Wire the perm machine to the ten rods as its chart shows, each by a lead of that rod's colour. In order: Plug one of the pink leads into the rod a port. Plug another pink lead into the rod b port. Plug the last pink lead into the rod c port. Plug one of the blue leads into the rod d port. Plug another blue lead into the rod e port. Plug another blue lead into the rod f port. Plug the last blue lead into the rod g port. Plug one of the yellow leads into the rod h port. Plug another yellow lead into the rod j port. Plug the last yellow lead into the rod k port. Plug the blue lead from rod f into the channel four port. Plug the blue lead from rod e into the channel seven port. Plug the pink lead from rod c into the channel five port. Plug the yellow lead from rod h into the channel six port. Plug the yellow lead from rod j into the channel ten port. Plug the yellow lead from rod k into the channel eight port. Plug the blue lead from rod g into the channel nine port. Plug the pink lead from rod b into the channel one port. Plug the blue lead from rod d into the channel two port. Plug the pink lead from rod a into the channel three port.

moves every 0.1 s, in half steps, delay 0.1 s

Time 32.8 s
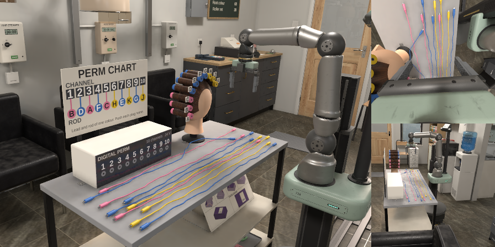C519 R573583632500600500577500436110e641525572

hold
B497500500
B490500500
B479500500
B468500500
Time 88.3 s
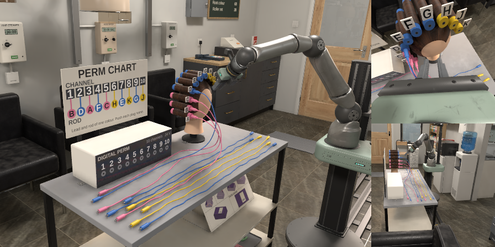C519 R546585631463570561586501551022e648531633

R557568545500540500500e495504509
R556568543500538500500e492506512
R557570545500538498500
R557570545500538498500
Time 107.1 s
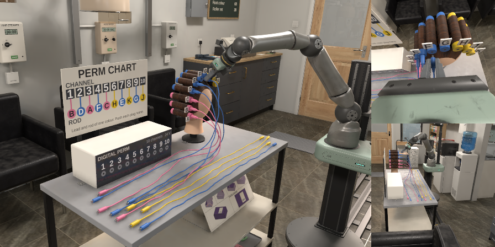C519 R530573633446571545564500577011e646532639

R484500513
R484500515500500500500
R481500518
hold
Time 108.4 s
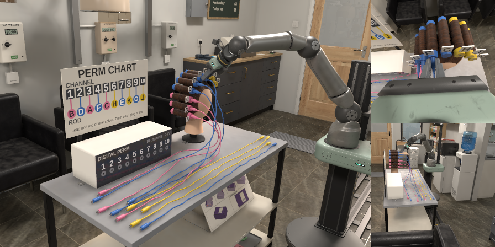C519 R528573635445571544563501577011e645533640

R502500498502500500500
hold
R507492495500500500500
R518478487
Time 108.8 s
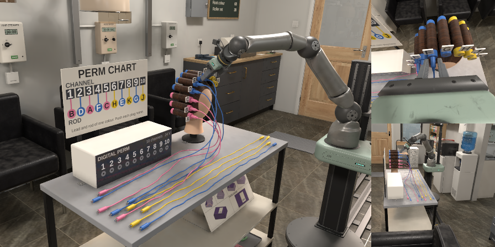C519 R528573635446571545564500577022e645533639

R538464483500504500500
R561458489500512500500
R576472503500524500500
R578502517500532500500e536476500
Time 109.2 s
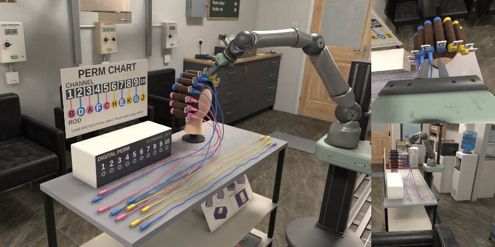C519 R541565633450571550571500571022e654527638

R573532520500536498500
R570552514500538498500
R565564501500540500500
R562572497500540500500
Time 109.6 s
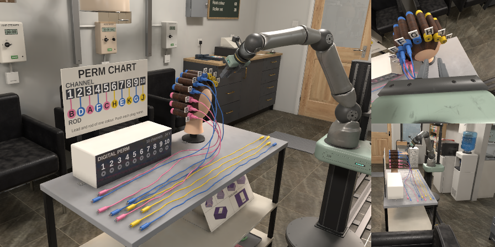C519 R554573635463571560586500552022e658524637

R562574497500540498500
R562574495500538498500
R562574495500538498500
R564574495500538498500
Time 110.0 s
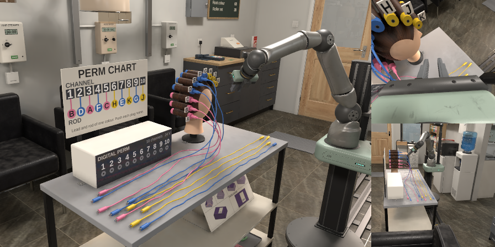C519 R568589634483571568597500524022e656525634

R562572493500538498500
R562572493500538500500
R562574495500538500500e475516498
R562572495500538498500
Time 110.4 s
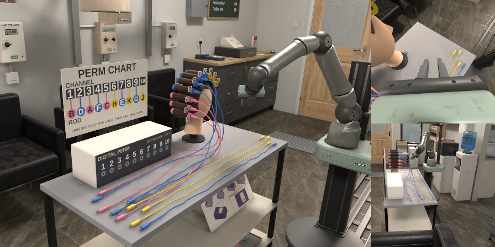C519 R582605633503571571600500495022e652528632

R562572493500538498500
R561572491500538500500
R562572493500538500500
R562572495500538498500
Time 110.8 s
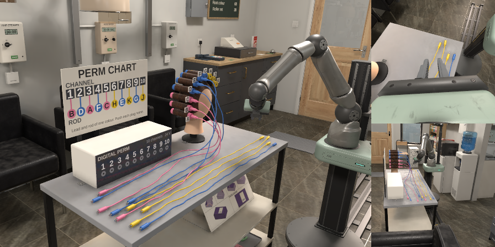C519 R596621632523571567594500467022e647532631

R560570494500538498500
R556568494498536500500
R550558493498530500500
R536542496500522500500
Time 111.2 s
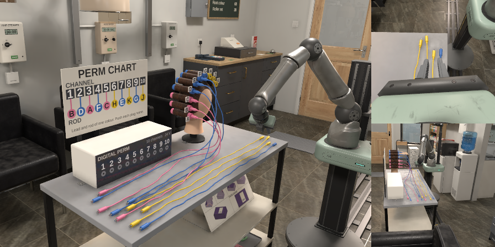C519 R609637630541571558582500442022e643535631

R522526496500514500500
R510510498e495504509
hold
hold
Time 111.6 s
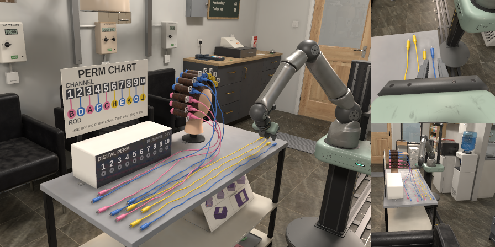C519 R613641630546571554576500435022e641537632

hold
R508506511
R519514525500498500500
R524520534
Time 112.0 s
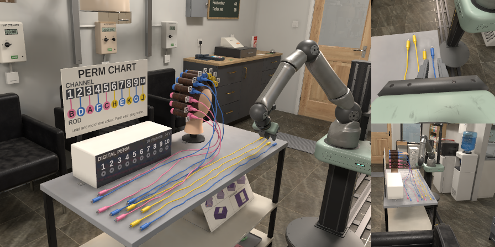C519 R614642631546571554576500436022e642536633

R527524538500498500500
R524526534
R521524527500498500500
R513522516
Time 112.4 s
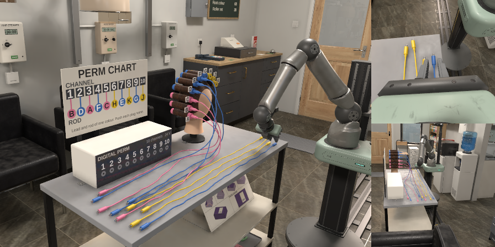C519 R620648639545571555577500437022e642535635

R505520507
R500518502
R500514502
R500508500
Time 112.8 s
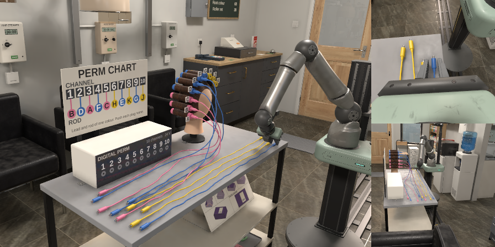C519 R621652641545570555578500437022e641537635

hold
hold
R500500500500500500478
hold
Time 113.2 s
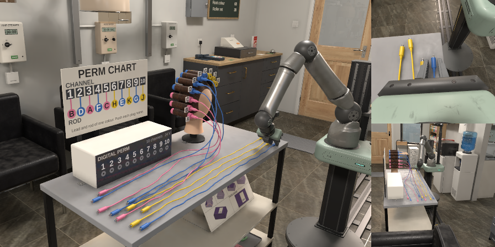C519 R621653641545571555578500437020e640537635

hold
hold
hold
hold
R500480500500492500500
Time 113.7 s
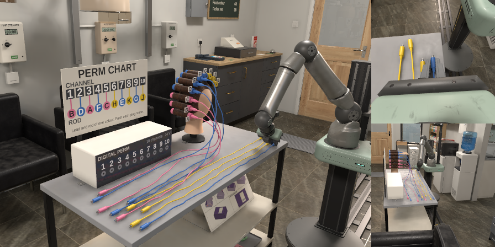C519 R621653641545571555578500437012e640537635

R500454500500484500500
R498428500500476500500
R494410501500468500500
R486402498500464500500
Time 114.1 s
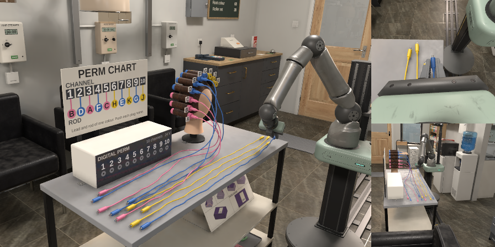C519 R620638641534571562588500452012e652528634

R475406496500462500500e568460504
R458412493500462500500
R446418491502462500500
R431426488502462500500
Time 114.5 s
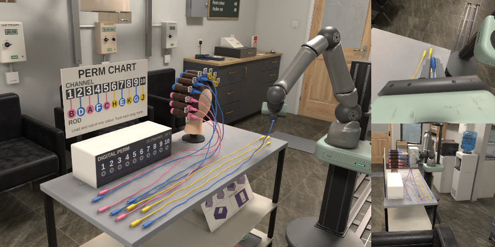C519 R612618639515571569598500479012e665521634

R420432486500462500500
R416434484500462500500
R416434482500462502500
R416434482500462502500
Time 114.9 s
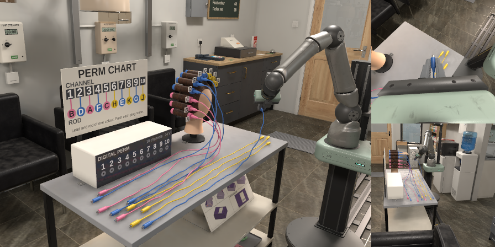C519 R594603636495571570600499508012e667520634

R414434483500462502500
R412434483500462500500
R414434483500462500500
R416434482500462502500
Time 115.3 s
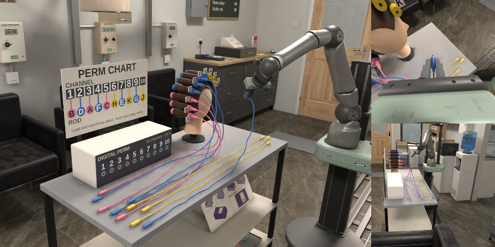C519 R575588632475571565593499536012e666521634

R414436483500462502500e484508511
R414440485500462502500
R413444491500462502500
R418456506500462502500
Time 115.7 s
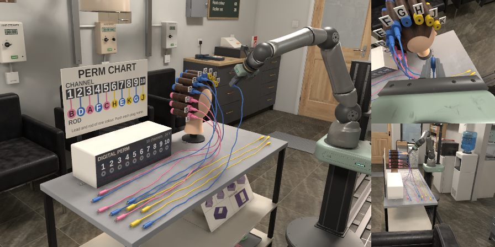C519 R556574629457571556579499561012e661523636

R423472524500466500500
R440486529498474500500
R460498525498482502500
R480500516500490502500
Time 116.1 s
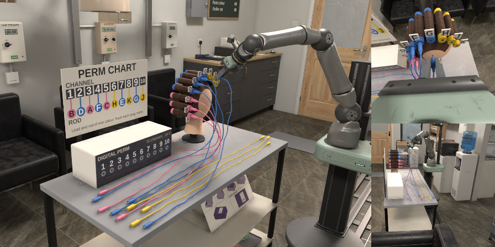C519 R542570634446571546565500576012e658524640

R495502505500496500500
R500502500
hold
hold
